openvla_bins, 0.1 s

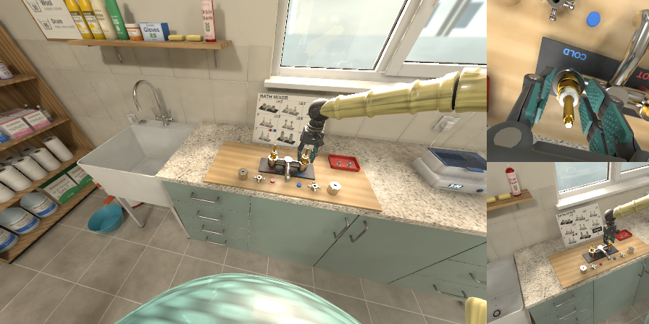R 300 -27 782, 1 75 66, -98 -14 16, 45. Base. Camera 612, 0 -75 -66

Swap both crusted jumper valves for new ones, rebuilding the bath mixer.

128 128 128 128 97 101 103 128 128 128
